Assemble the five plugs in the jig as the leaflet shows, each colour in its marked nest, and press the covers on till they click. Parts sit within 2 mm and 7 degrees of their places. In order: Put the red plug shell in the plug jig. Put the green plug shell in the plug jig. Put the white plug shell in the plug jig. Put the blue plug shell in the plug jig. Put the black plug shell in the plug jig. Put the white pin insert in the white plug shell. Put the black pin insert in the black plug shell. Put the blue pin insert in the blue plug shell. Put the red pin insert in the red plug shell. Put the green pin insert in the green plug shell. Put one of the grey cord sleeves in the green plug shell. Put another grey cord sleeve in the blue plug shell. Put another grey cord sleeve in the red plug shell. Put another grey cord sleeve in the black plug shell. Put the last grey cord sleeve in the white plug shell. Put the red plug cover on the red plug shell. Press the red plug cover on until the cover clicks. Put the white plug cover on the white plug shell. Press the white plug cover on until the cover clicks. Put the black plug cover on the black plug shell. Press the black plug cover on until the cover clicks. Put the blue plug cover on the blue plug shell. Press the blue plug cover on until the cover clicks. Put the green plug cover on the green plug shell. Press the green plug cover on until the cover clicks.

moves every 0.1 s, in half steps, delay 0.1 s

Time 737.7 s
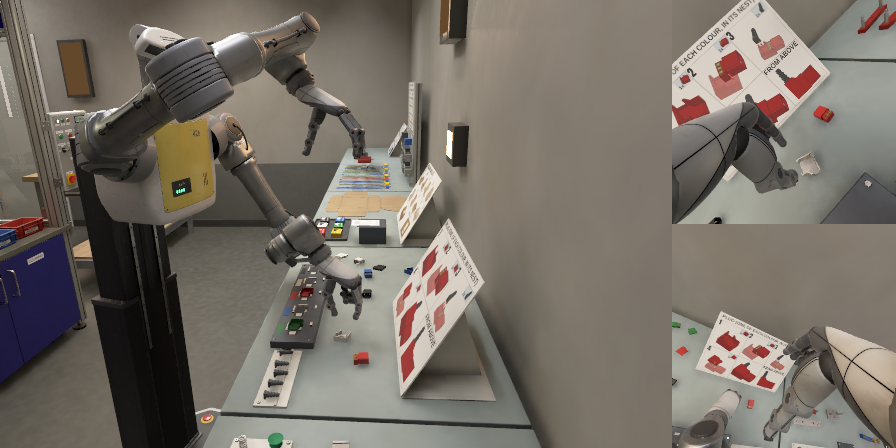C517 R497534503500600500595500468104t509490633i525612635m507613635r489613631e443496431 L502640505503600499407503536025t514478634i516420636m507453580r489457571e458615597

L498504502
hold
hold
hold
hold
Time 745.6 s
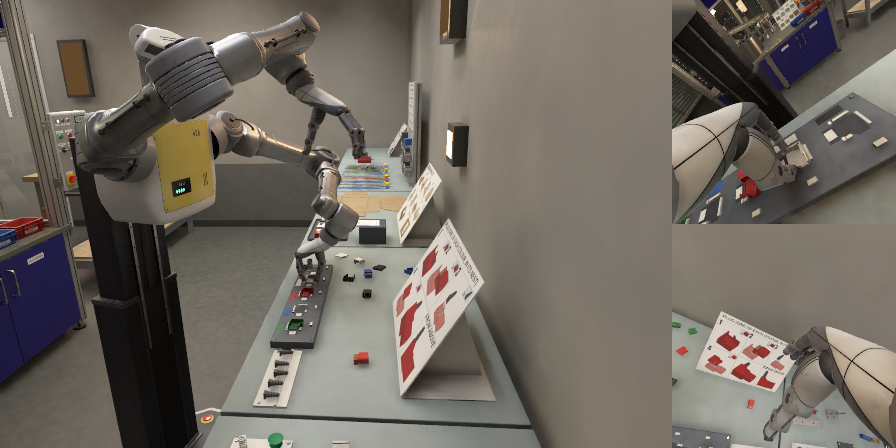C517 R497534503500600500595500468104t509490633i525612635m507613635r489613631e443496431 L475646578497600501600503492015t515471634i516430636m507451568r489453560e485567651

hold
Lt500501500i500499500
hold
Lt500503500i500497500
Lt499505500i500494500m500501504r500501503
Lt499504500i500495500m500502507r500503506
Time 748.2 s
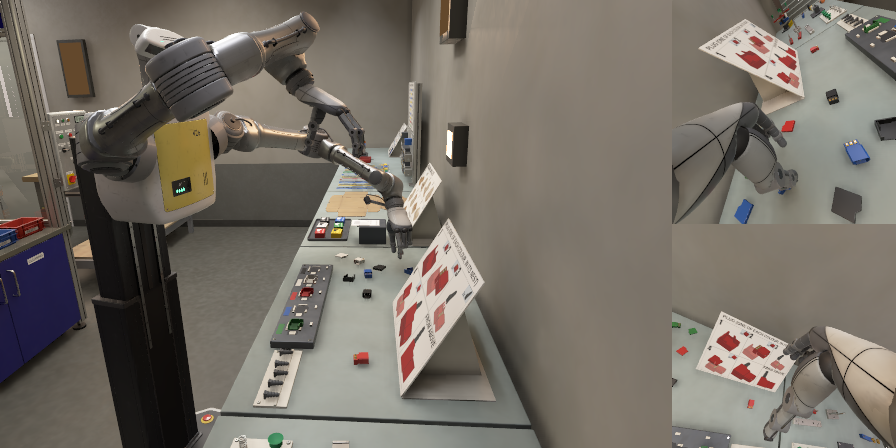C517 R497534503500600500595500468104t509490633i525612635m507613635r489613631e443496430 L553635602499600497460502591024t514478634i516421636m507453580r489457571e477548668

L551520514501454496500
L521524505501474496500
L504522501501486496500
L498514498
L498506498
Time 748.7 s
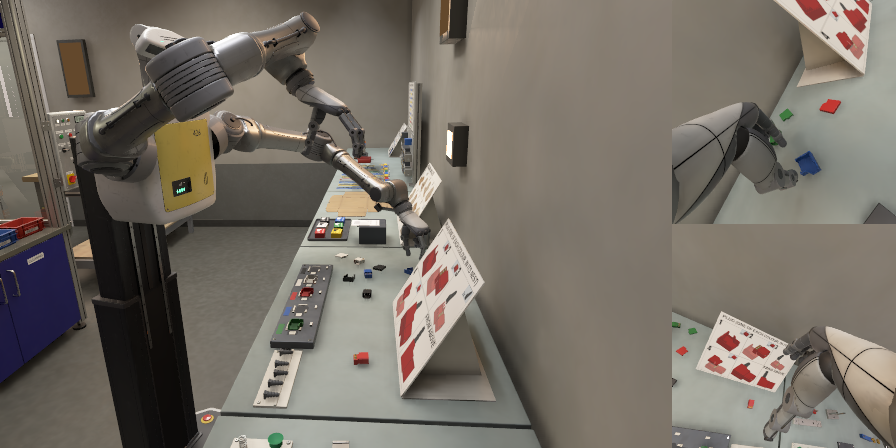C517 R497534503500600500595500468104t509490633i525612635m507613635r489613631e443496430 L564640605501600498433503574024t514478634i516421636m507453580r489457571e478552666

hold
hold
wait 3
L496496499
L495496497
L495496497
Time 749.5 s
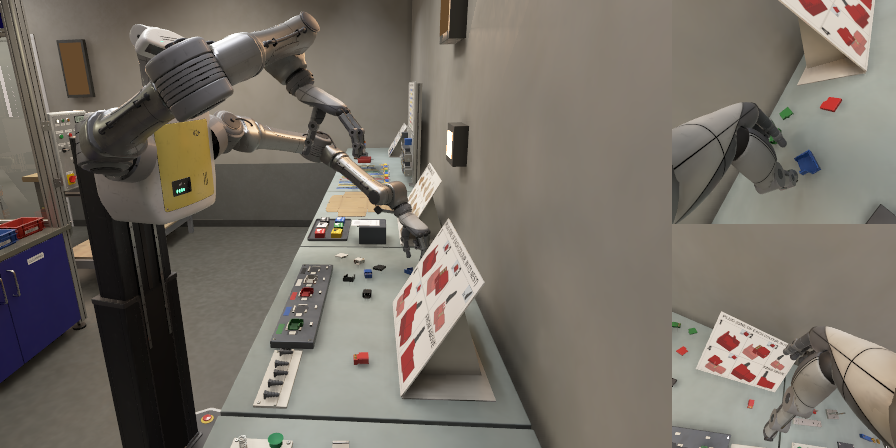C517 R497534503500600500595500468104t509490633i525612635m507613635r489613631e443496430 L564641605502600498433503574024t514478634i516421636m507453580r489457571e478552666

hold
hold
L496512499
L495526497
L495538497
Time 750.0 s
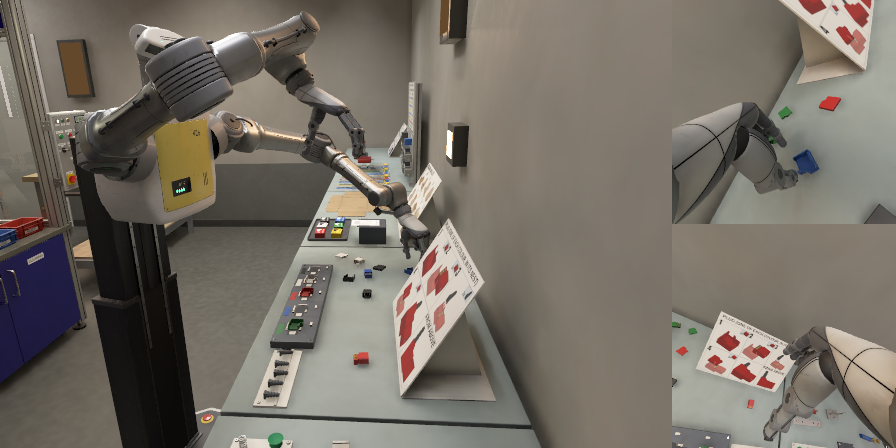C517 R497534503500600500595500468104t509490633i525612635m507613635r489613631e443496430 L563644605502600498433503574024t514478634i516421636m507453580r489457571e479554665

L497542496
L498530498
L496514499
L496504499
hold
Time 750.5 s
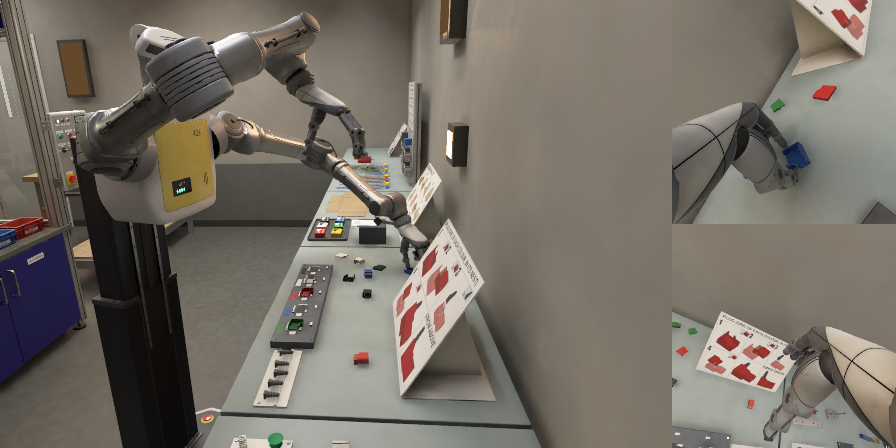C517 R497534503500600500595500468104t509490633i525612635m507613635r489613631e443496430 L563651605502600498433503575024t514478634i516421636m507453580r489457571e479559663

hold
Lt500499500i500502500
Lt501495500i500506500
hold
Li500506500
Lt501497501i500506500
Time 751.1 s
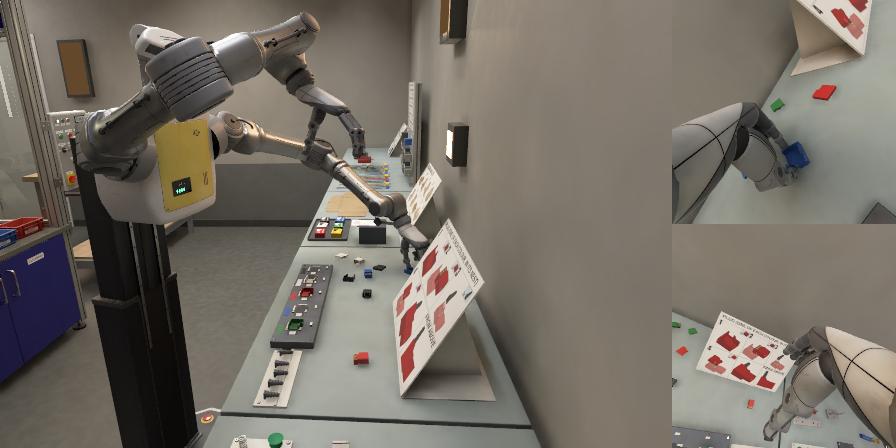C517 R497534503500600500595500468104t509490633i525612635m507613635r489613631e443496430 L563651605502600498433503574017t515473634i517427636m507453580r489457571e479559663

Li500506500
Lt500499500i500501500
Lt500495498i500506498
Lt501489497i502511497m500500497r500500497
Lt501485496i502515495
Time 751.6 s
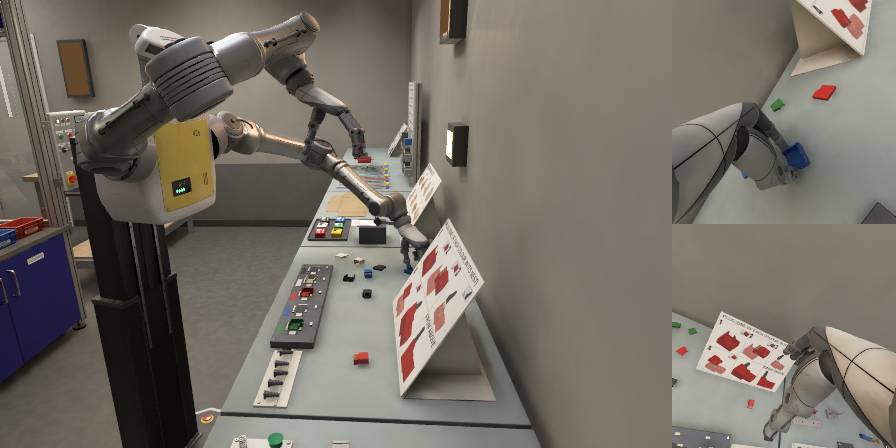C517 R497534503500600500595500468104t509490633i525612635m507613635r489613631e443496430 L563651605502600498433503574014t515472634i516430635m507453579r489457570e479559663

Lt501486497i502514496m500500496r500500497
Lt501485497i502514496m500500497r500500497
Lt501485496m500500497r500500497
Lt501485496m500500497r500500497
Lt501485496m500500497r500499497
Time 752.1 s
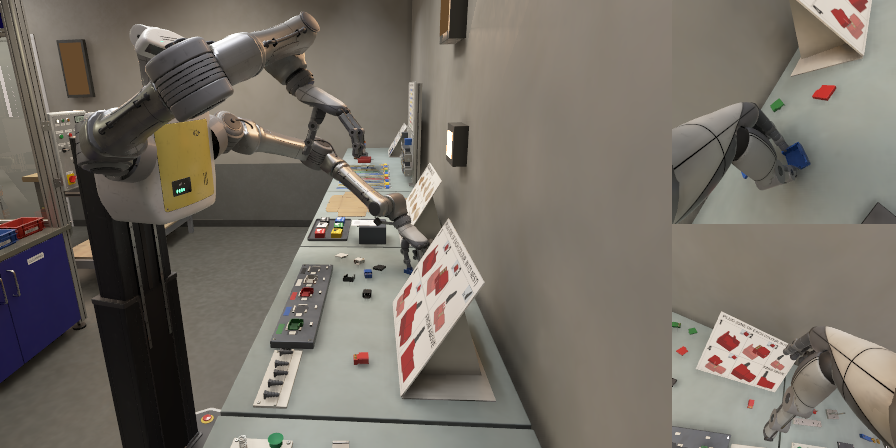C517 R497534503500600500595500468104t509490633i525612635m507613635r489613631e443496430 L563651605502600498433503574013t515471634i517431635m507453574r489457565e479559663

L496492499t501486497m500500497r500499497
L496474499t501486497m500500497r500499497
L495452497500504500500t501486497m500500497e505468507
L486438490498516500500t501486496m500499497r500499498
L470438477498532502500t501486496
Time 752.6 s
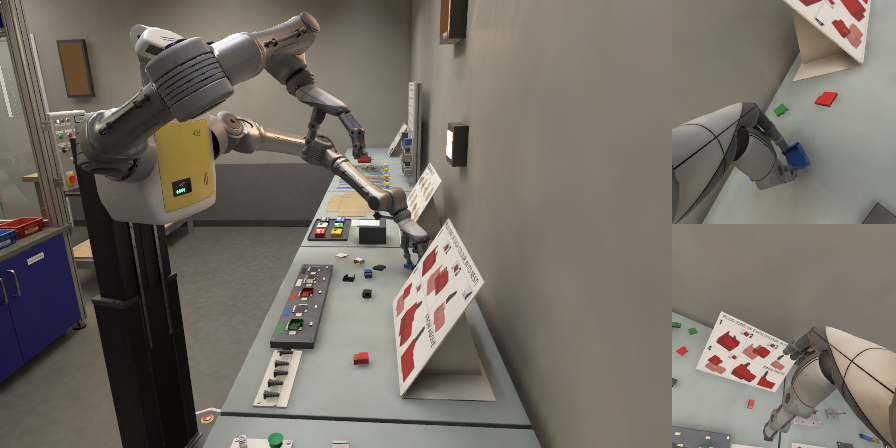C517 R497534503500600500595500468104t509490633i525612635m507613635r489613631e443496430 L562643604502600497437503578014t515471634i517431635m507453569r489455561e479552666

L441456453499552504500t501486496r500498499
L414478431499566504500t501486497
L399492419499572504500t501486497
L397496416499574506500t501486497
L399496415499574506500t501486496e528522461
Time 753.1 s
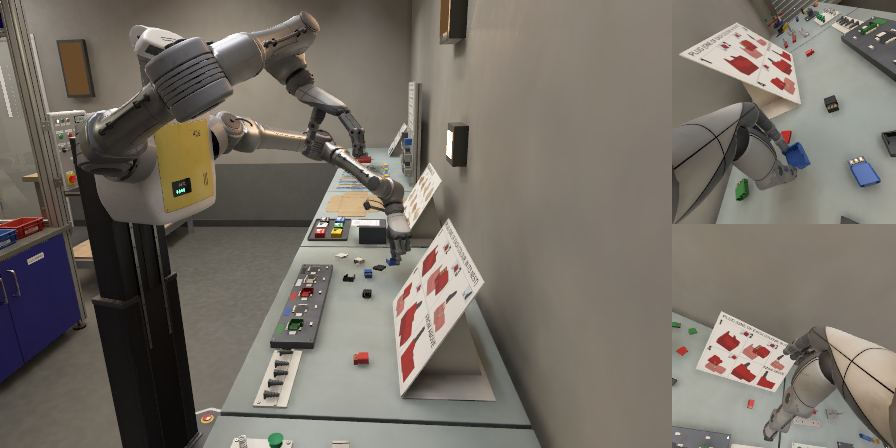C517 R497534503500600500595500468104t509490633i525612635m507613635r489613631e443496430 L541637587498600497491503600014t515471634i517431635m507452568r489453560e480552665

L399498415499574506500t501486496
L397498418501574506500t501486496
L395498416503574506500t501486497
L397498416503574506500t501486497e542524426
L397498416503574506500t501486497e546524413
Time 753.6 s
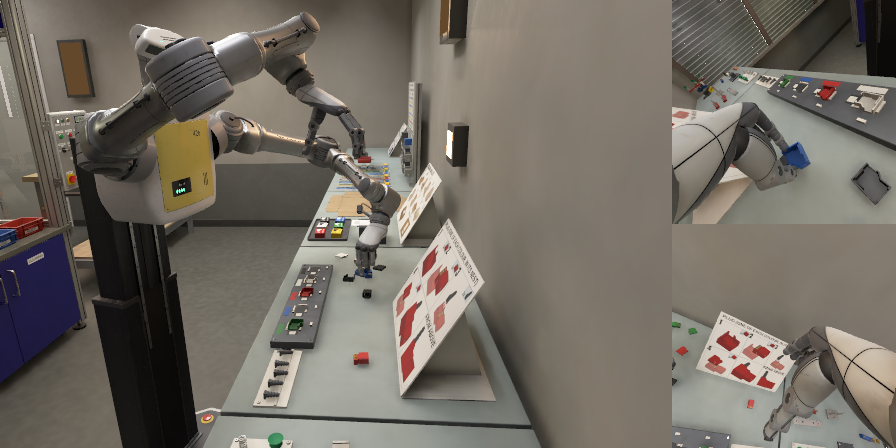C517 R497534503500600500595500468104t509490633i525612635m507613635r489613631e443496430 L513637565494600501557502582014t515471634i517431635m507452568r489453560e489557651

L397498416505574505500t501486496e545524403
L394498414505574505500t501486496
L394496414505574503500t501486496
L395496418505572503500t501486497
L404498423504568501500t501486497
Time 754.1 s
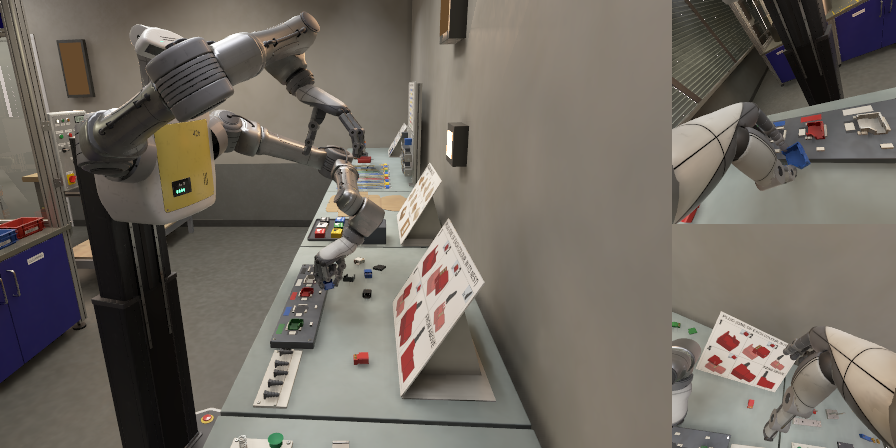C517 R497534503500600500595500468104t509490633i525612635m507613635r489613631e443496431 L486637543495599510596502527014t515471634i517431635m507452568r489453560e498564623

L414500431504560501500t501486497
L435500450502542502500t501486496
L458502468500522500500t501486496
L477506486500510500500t501486496
L491506497t501486497e499502484
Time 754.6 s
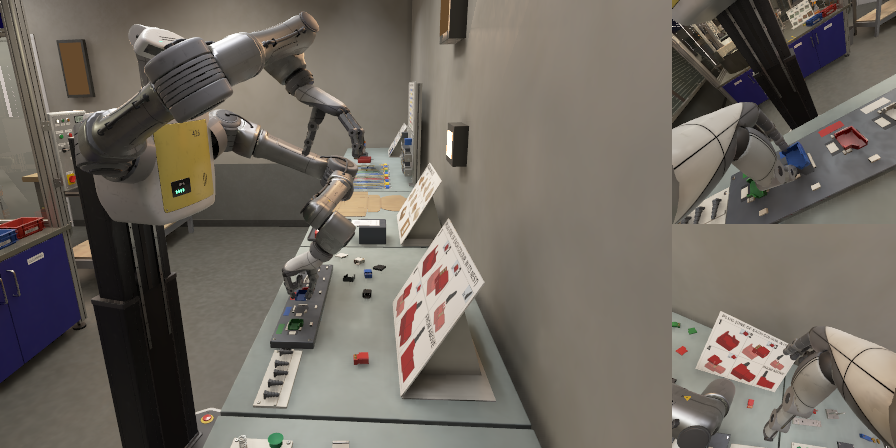C517 R497534503500600500595500468104t509490633i525612635m507613635r489613631e443496431 L471638531499599513600502492014t515471634i517431635m507452568r489453560e500568602

L496504501t501486497e501498492
L498500500t501486497
Lt501485496
Lt501485496
Lt501486496
Lt501486496
Lt501486496
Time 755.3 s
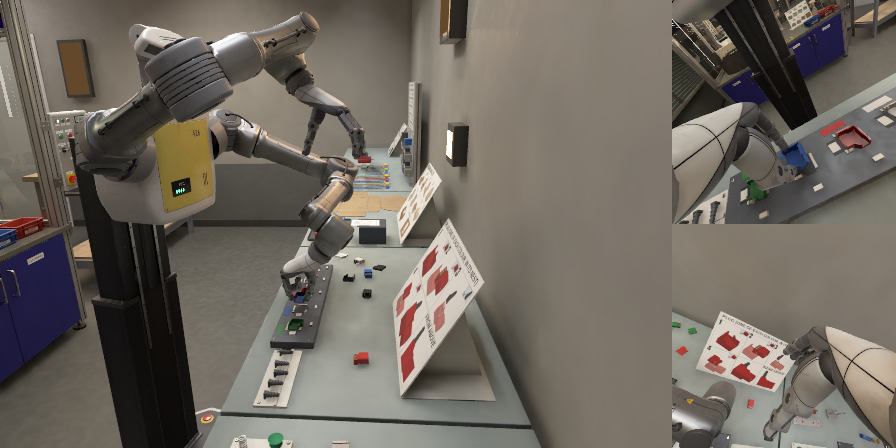C517 R497534503500600500595500468104t509490633i525612635m507613635r489613631e443496431 L470638530498599513600503492014t515471634i517431635m507452568r489453560e500568602

Lt501486497
L498500502t501486497
Lt501486497
L498500502500502500500t501485496
Lt501485496
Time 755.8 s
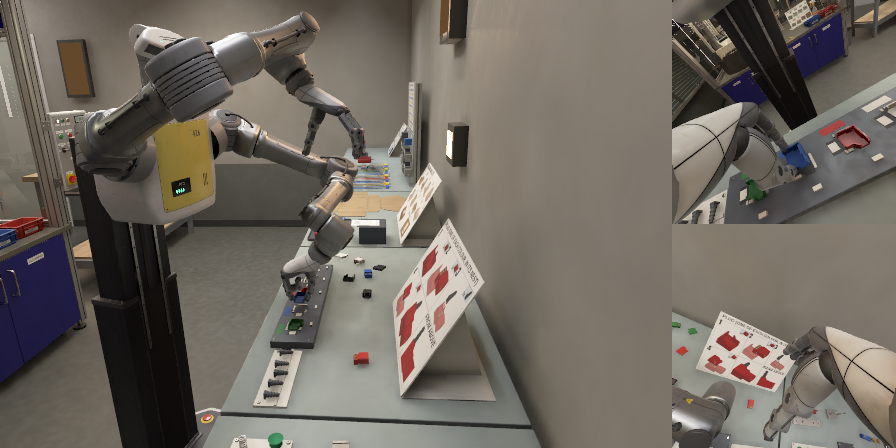C517 R497534503500600500595500468104t509490633i525612635m507613635r489613631e443496431 L471639531498599513600503492014t515471634i517431635m507452568r489453560e500568602

Lt501485496
Lt501486496
L500504500t501486496
L500518500500498500500t501486496
L498526500t501486497
L498524502t501486497
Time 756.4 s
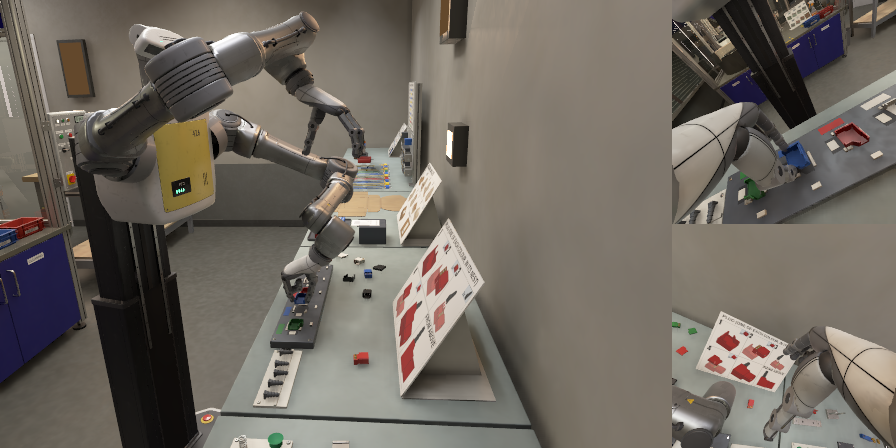C517 R497534503500600500595500468104t509490633i525612635m507613635r489613631e443496431 L471642531498599513600503492014t515471634i517431635m507452568r489453560e499570601

L498518502t501486497
L498512500t501485496
L498508498t501485496
L498504498498500498500t501486497
L498500500492500499500t501486497
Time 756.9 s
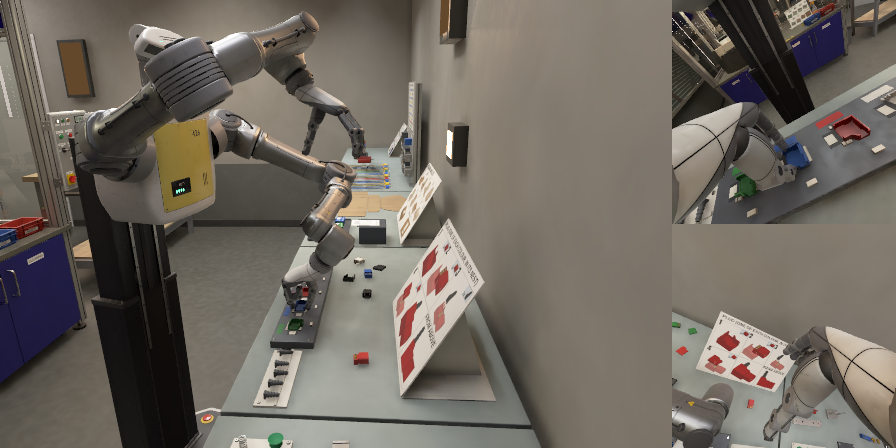C517 R497534503500600500595500468104t509490633i525612635m507613635r489613631e443496431 L471646531498599513600503493014t515471634i517430636m507452568r489453560e498572601

L499500504486500500500t501486497
L499500506484500501500t501486496
L499500506486500502500
L499500504492500501500
hold
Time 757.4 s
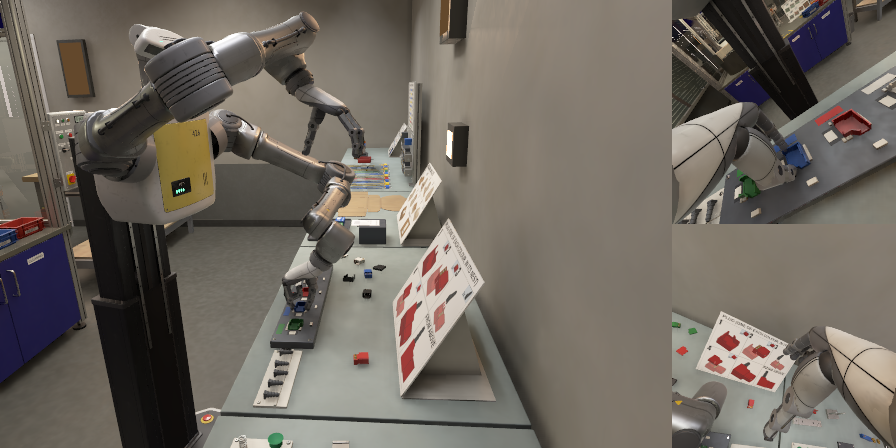C517 R497534503500600500595500468104t509490633i525612635m507613635r489613631e443496430 L471646531497600501600503492014t515471634i517430636m507452568r489453560e497573608

hold
Lt501493498i501507498
Lt500500501i500501500
Lt500501500i500499500
Li500499500
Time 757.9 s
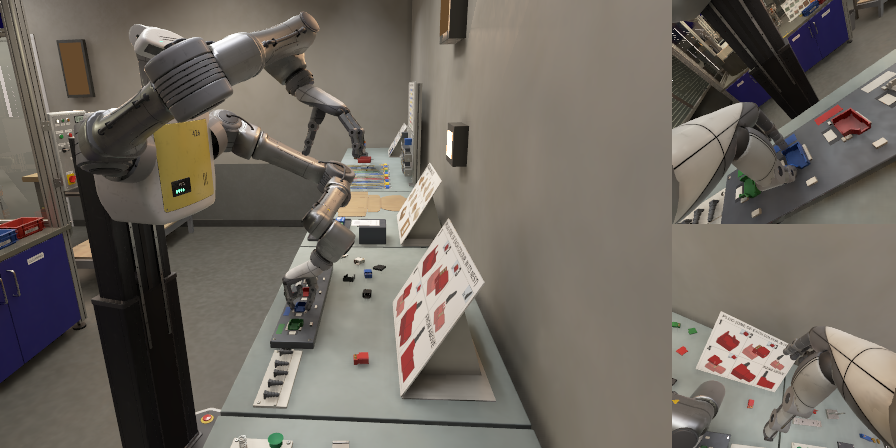C517 R497534503500600500595500468104t509490633i525612635m507613635r489613631e443496431 L471646531497600501600503492016t515473635i517429636m507452568r489453560e497573608

Lt500500499i500499500
Lt500501500i500499500
Lt499505500i500495500m500500501
Li500493500m500501506r500502505
Lt500503500m500502508
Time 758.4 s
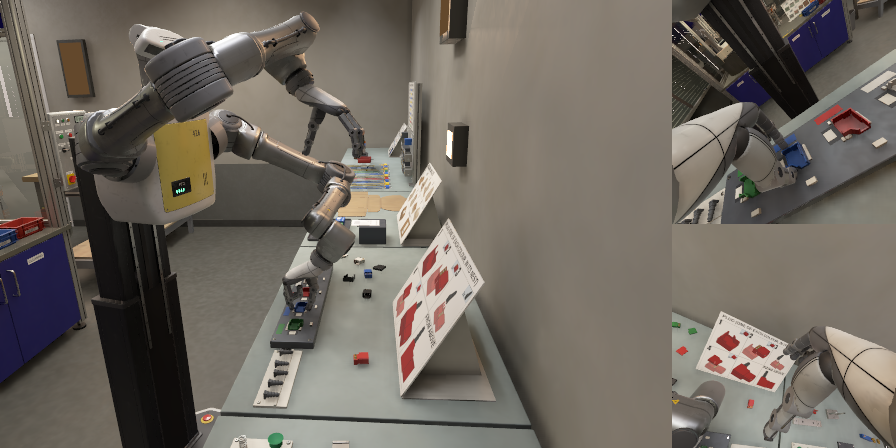C517 R497534503500600500595500468104t509490633i525612635m507613635r489613631e443496431 L471646531497600501600503492022t514476634i517424636m507452570r489454561e497573608

Lt500499500i500498500m499501508r500501506
L498486500m499500506r500501506
L498464500t500499500r500501505
L501450508500488500500t500502500i500499500m500500502r500501504
L507450519500468500500m500499502
